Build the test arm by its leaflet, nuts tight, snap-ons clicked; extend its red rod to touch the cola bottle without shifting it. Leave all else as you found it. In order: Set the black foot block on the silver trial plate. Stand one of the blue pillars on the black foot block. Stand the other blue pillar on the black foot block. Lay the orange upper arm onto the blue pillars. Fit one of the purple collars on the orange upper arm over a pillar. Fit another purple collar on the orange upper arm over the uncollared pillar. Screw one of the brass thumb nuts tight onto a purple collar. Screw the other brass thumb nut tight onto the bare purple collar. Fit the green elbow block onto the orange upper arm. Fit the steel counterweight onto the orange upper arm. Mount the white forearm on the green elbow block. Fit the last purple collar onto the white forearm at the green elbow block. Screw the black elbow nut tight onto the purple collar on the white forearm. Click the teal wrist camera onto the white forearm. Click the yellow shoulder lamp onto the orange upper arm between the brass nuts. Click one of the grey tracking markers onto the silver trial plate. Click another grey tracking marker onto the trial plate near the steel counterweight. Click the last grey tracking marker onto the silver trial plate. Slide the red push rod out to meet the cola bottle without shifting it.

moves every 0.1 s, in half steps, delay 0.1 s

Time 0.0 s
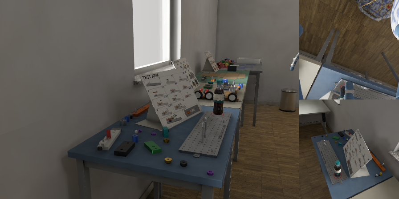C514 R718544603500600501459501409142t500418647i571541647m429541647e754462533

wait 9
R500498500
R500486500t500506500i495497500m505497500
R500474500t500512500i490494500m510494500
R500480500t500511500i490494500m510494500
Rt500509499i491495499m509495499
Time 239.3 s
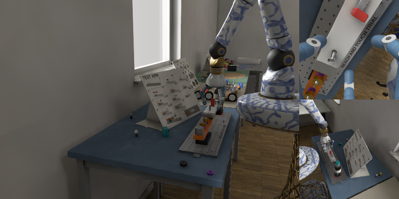C514 R576577539501599511593503463076t500454646i540523647m461523646e619447532

Rm499500500
Rt500493502i506503502m493504502
Rt500484503i517509502m483510503
Rt500472502i525515501m474515501
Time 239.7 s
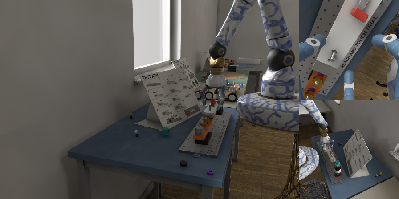C514 R576577539502599511593503463090t500447648i546526649m454527648e619447532

Rt500470498i525514498m475514498
Rt500481497i516510497
Rt500491498
Rt500498499
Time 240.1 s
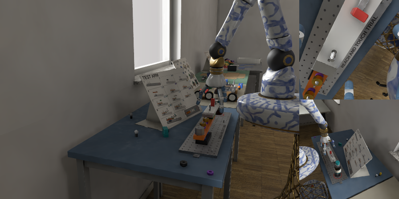C514 R576577539502599511593503463142t500419647i569540647m430540647e619447532

hold
R499500496t500508500i497498500m504498500
R494500483t500513500i492495500m509495500
R491502467t500512500i490494500m510494500
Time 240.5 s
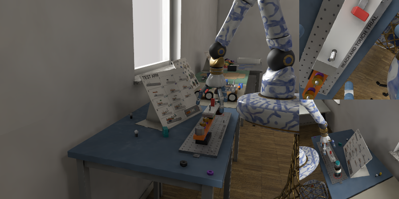C514 R576577538502599511593503463141t500422647i569540647m432539647e619447532

R490502457t500509500i490494500m510495500
R487502449500502500500t500506500i490494500m510495500
R486500441498504501500i490494500m510494500
R484500434498504501500t500504500i490494500m510494500
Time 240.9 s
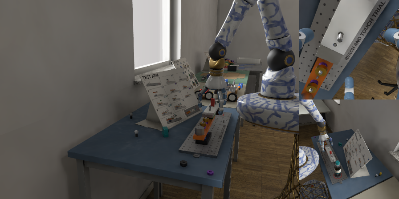C514 R573578528502599511592503462113t500435647i556532647m444532647e617448528

R483500432498504501500t500506500i490494500m510494500
R483500430496506501500t500507500i490494500m510494500
R482498428496508501500t500508500i490494500m510494500
R482498428496508501500t500508500i490494496m510494496e488510466
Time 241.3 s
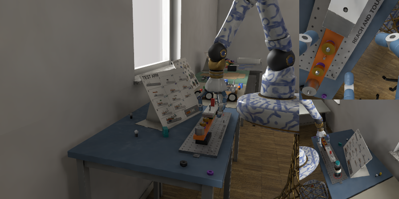C514 R569578512502600510591502458090t500442647i544525647m456525647e614450523

R482498428496508501500t500509500i490494492m510494492e490512465
R482498428496506501500t500509499i490494488m510494488
R480498429497506503500t500509498i490494489m510494489
R482498428497508503500t500511493i490495493m510495493
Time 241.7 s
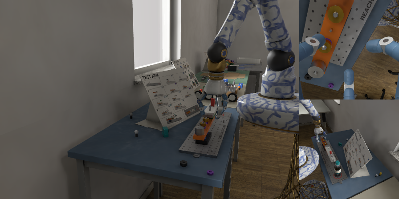C514 R565577496502600508588502453062t500452647i531517637m470517637e611452516

R482498428496508501500t500512489i497498497m503498497
R483500430496508501500t500512488i497498499m503498499
R482506428496508501500t500511492i497498500m503498500
R482510428496508501500t500508496
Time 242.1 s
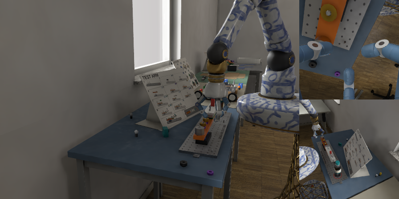C514 R561577478501600505585502447041t500469634i524514633m476514633e607457507

R481514431496508501500t500504501i499500500m501500500
R481516432496508501500t500498502i494497497m506497497
R484522434496508501500t500495500i499500500m501500500
R483530436496508501500t500502498e485538455
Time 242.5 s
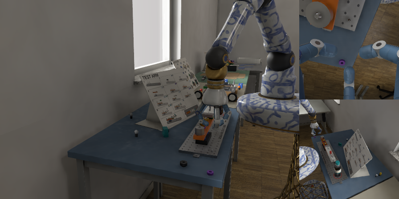C514 R557580464501600504581501442034t500471634i520512632m480512632e603462501

R482538441497508503500t500505498i502501501m498501501e485542455
R483542443497506503500e480544460
R485544448496506501500t500502500e480544465
R487542454496506501500
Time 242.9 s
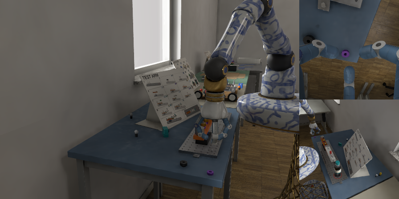C514 R553589451501600502578501437033t500475632i521512632m479512632e599472492

R487538462496506501500
R490532470496506501500
R494526477
R495520480499502503500
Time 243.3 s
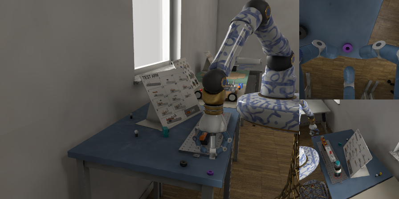C514 R551598442501600500575499434034t500475633i521512632m479512632e595482485

R494516483499502503500
R496512487498502501500
R498506494
hold
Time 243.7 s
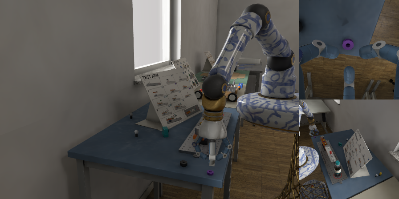C514 R550600439500600499574499433034t500475633i521512632m479512632e594485483

hold
hold
R498522501
R496542499
R497544499
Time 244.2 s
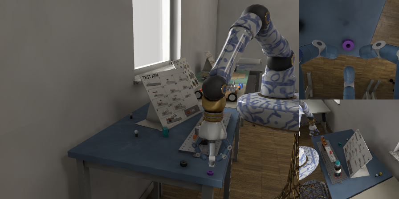C514 R550602440500600499574499433034t500475633i521512632m479512632e594487483

R500538500
R500528500
R500518500
hold
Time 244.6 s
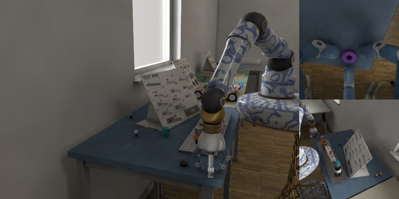C514 R549611439500600499574499433034t500475633i521512632m479512632e591493481

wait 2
R500502500t500502500i498499500m502499500
Rt500505500i496498500m504498500
hold
R500502500500502500500i496498500m504498500
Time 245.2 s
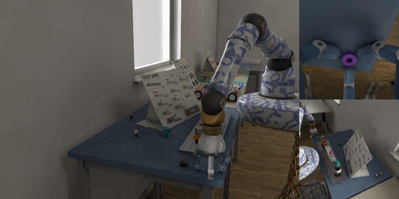C514 R549612439500600499574499433028t500478632i519511632m481511632e591493481

Rt500503501i496498501m504498501
Ri496498501m503498501
Rt500503501i496498501m504498501
Rt500504500i496497500m504497500
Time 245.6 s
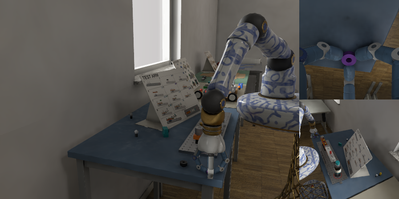C514 R549612439500600499574499432020t500481632i515509632m485509632e591493481

Rt500500499i498499499m502499499
Rt500503497i495497496m505497496
Rt500506495i491495493m509495493
Rt500507496i490494493m510494493
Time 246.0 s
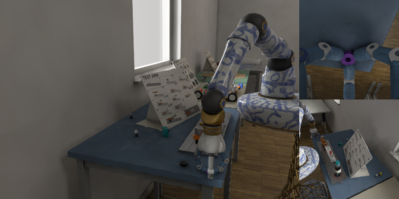C514 R549612439500600499574499432017t500482632i514508632m486508632e591493481

hold
R501498502
R504478511
R506452523
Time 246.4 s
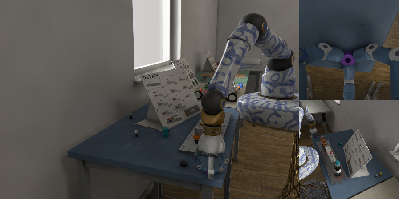C514 R549612439500600499574499432016t500483632i513508631m487508632e591493481

R512434549
R518424572500500500500e527416548
R521420586
R523418592
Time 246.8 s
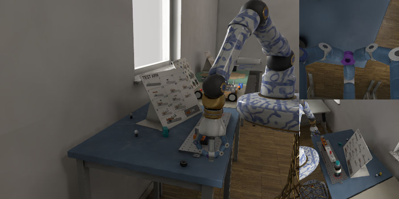C514 R553597452499600498574499432016t500483632i513508632m487508632e597474492

R522424596502500499500
R524434602
R526448609
R526462616
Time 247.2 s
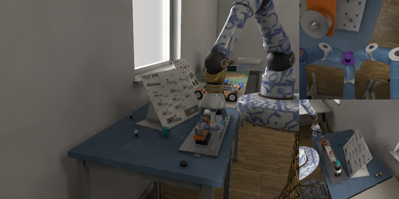C514 R557583470498600498574500432016t500483632i513508631m487508632e603461504

R528478619e534460558
R528492621
R528498621
R526498622
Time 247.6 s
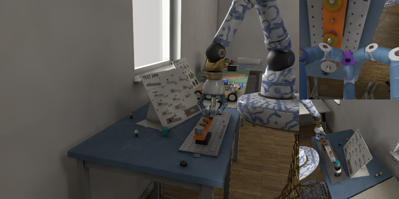C514 R564577500498600499574500433016t500483632i513508631m487508632e612451521

R526492622
R523486619502502499500
R519486601
R514490578
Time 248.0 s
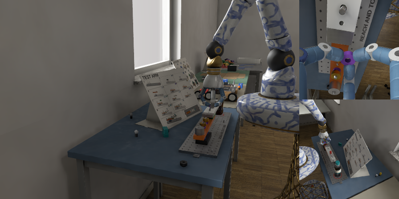C514 R569576526498600499573501432016t500483632i513508631m487508632e618447532

R508502548
R504514524
R501512510
hold
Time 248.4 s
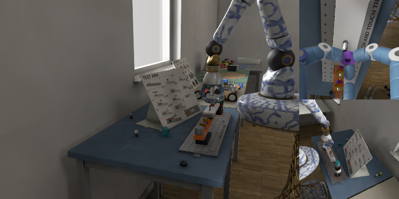C514 R571576535499600499573501432016t500483632i513508631m487508632e618447534

hold
hold
R498500501i491495494m508493493
R494500502
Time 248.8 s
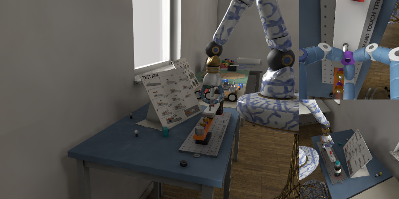C514 R571577535499600500573501432016t500483632i513508631m487508632e617447534

R492502503
R494502502
R498502501
R500504500
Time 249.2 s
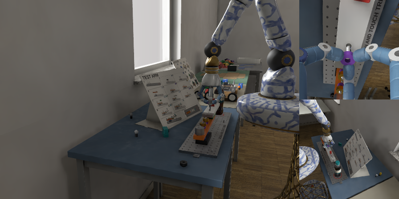C514 R570577536499600500573501432016t500482632i513508631m486507632e616448534

R500506500
R500506500
R500506500
R500508500
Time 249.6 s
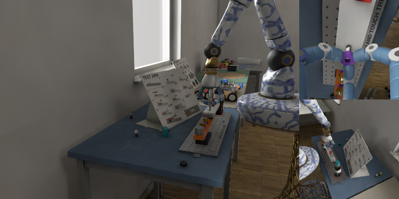C514 R570578535499600500573501432016t500482632i513508631m486507632e615448534

R500510500t500507496i492494495
R500510500e489504493
R500510500e489504493
R500512500e489506499
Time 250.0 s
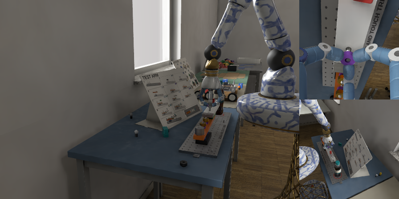C514 R570581535499600500573501432016t500483632i513508631m486507631e613449534

R501512502e490506501
R500510500e489504499
R500510500e489504499
R498510501e491506499
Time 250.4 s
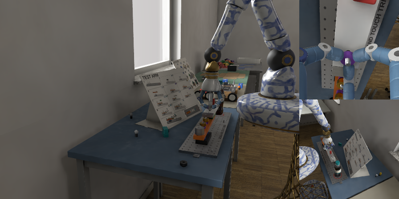C514 R570583535499600500573501432016t500482632i513507631m486507631e611450534

R500508500e492504501
R500508500e492504501
Re494504500
R500504500
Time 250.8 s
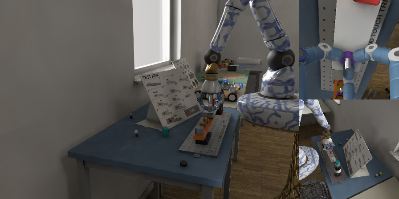C514 R570585535499600500573501432016t500483632i513507631m487507631e608451534

hold
hold
Rt500505497i495495497m507496496
Rt500502499i498498499m502498499
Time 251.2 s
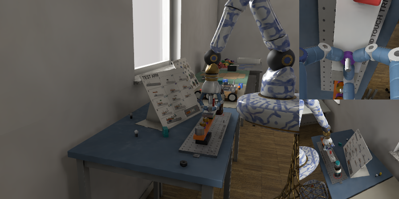C514 R570585535499600500573501432016t500483632i513507631m486507631e608451534

Rt500499500i500501500m499500500
Rt500499500i501501500m499501500
Rt500498500i501501500m498501500
R500500500t500497500i502501500m498501500
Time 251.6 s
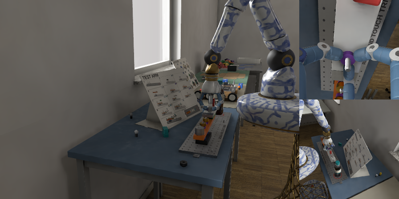C514 R570585535499600500573501432019t500481632i514508632m485508632e608451534

Rt500494500i506503500m495503500
Ri507504500m494503500
Ri506503501m496503501
Rt500499501i503501501
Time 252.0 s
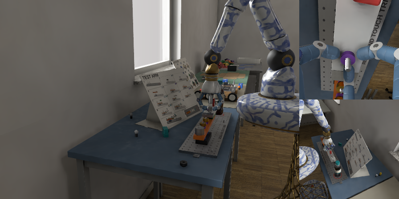C514 R570585535499600500573501432031t500475632i520512632m480511632e608451534

hold
Rt500501501i501500501m499501501
R500496500
R500482500
R500466500
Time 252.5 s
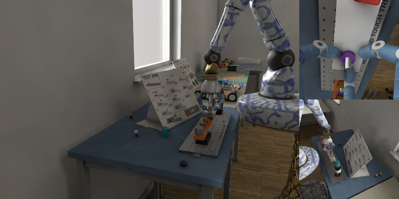C514 R570584535499600500573501432032t500476633i521512633m479512633e609451534

R501458502
R501458502
R500466500
R500476500
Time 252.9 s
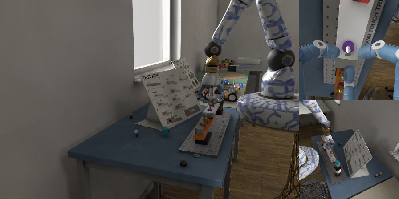C514 R570575536498600500573501432032t500476633i521512633m479512633e618447534

R500488500
hold
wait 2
Rt500493506i506504506m494503506
Rt500480512i521513514m479512514
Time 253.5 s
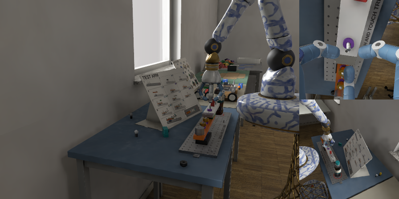C514 R570573536499600500573501432032t500476633i521512633m479512633e620446534

Rt500458515i534520515m466520515
Rt500452508i539523508m460523508
Rt500464501
Rt500480497i519511497m481511497
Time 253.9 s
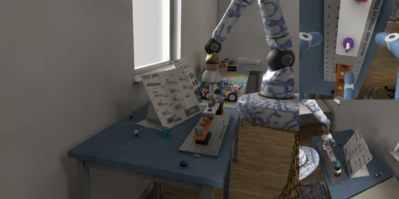C514 R570573536499600500573501432106t500438649i552530649m448530649e620446534

Ri509505498m491505498
hold
hold
hold
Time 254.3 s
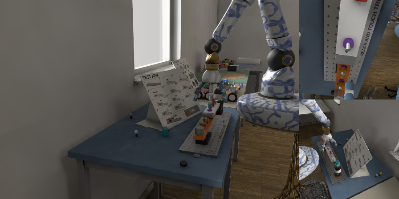C514 R570573536499600500573501432142t500418646i570541646m429541647e620446534

R493500485t500506500i497498500m503498500
R487502468t500512500i492495500m508496500
R483504457t500513500i489494500m510494500
R480506454t500510500i490494500m510494500
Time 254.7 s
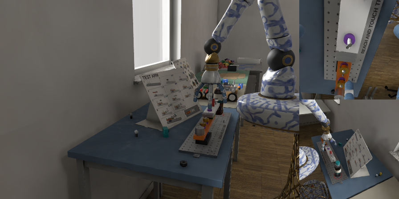C514 R568574532499600500573501432139t500423647i567539647m433539647e618447533

R478506446t500507500i490494500m510494500
R475506439498498501500t500505500i490494500m510494500
R473506433t500504500i490494500m510494500
R474506431t500505500i490494500m510494500
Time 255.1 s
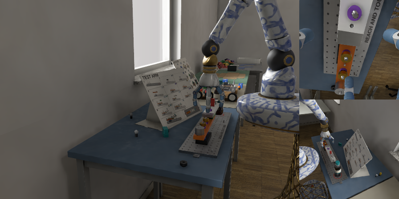C514 R563575520499600500574501432111t500435647i554531647m445532647e614449529

R474508431t500507500i490494500m510494500e477516463
R476508430t500508500i490494500m510494500
R476508430t500509500i490494500m510494500
R476508430t500509500i490494500m510494500
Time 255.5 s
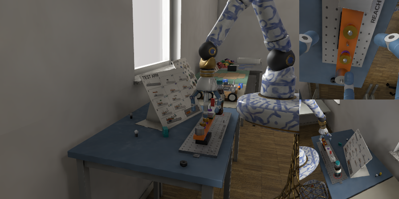C514 R557577503499600500574500432085t500444647i541523647m458524647e607453519

R476510430t500509500i489494500m511494500
R474512431t500509500i489494500m511494500
R473514433t500512500i490495500m510494500
R471518434t500512500i495497500m505497500
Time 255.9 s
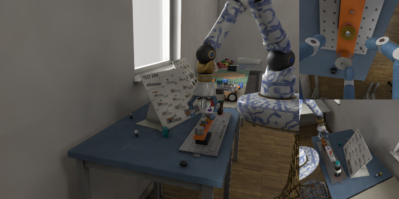C514 R552579487499600499574500432059t500455647i529517647m471517647e601459512

R470522436t500512500i497498500m504498500
R467524439t500505500e473540458
R466526442500498500500t500503499i493496498m507496498e473542458
R464528443t500502500i499500500m501500500e471546463
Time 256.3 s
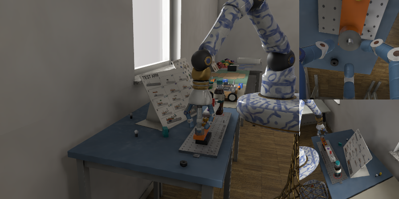C514 R545584473500600499574500432044t500467647i525514647m476514647e595468503

R462530445i498499499m502499499e472548467
R464530451t500507498i494496497m506496497e475548470
R469526458t500503500i502501500m498501500e479542475
R474520467t500503499i498499499m502499499e485536480
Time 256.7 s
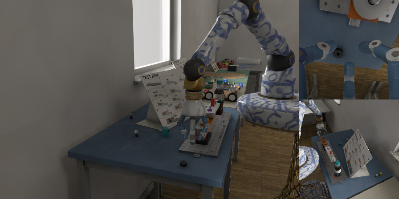C514 R538590463500600500574500433036t500470646i521512645m479512646e590476497

R478516474t500500501i505503502m495503502
R483514476t500500501
R487512481
R489510487
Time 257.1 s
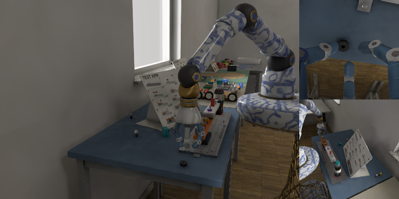C514 R532594456500600500574500433037t500472646i523513646m477513646e587484493

R493504492
hold
hold
hold
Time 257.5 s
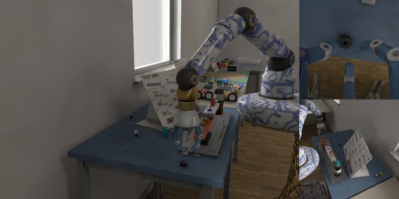C514 R531595454500600499574500433039t500472647i524514646m476514647e586487492

R494522500
R487544500
R487548500
R496540499
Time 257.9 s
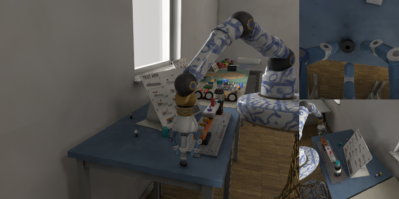C514 R529601454500600499574500433039t500472647i524514646m476514647e584490491

R500528500
R500518500
R500510500
hold
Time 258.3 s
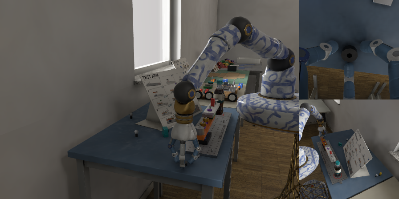C514 R529607454500600499574500433039t500472647i524514646m476514647e582495490

hold
hold
Rt500505500i496498500m504497500
hold
Rt500505500i496498500m504497500
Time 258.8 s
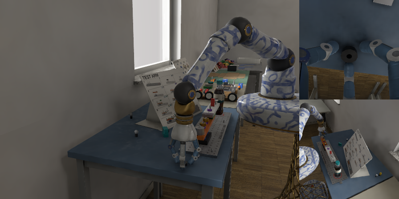C514 R529607454500600499574500433033t500476647i522513646m478512647e582495490

Rt500505500i496498500m505498500
Rt500505500i496498500m505498500
Rt500505500i496498500m505498500
Rt500505500i496497500m505497500
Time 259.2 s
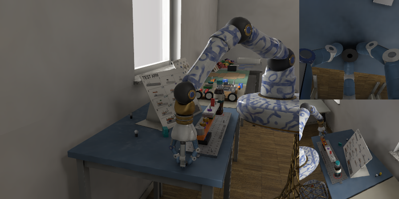C514 R529607454500600499574500433024t500481647i518511647m483510647e582495490

Rt500502499i498499499m502498499
Rt500506497i493496496m507495496
Rt500510495i488493493m512493493
Rt500511495i486492493m514492492
Rm513493493
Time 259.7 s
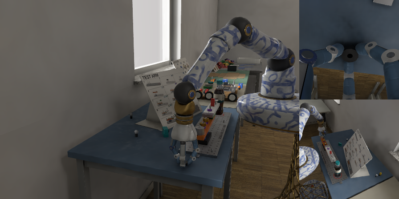C514 R529607454500600499574500433021t500482646i517510646m484509646e582495490

hold
hold
R505476509500498500500
R511450520500496500500
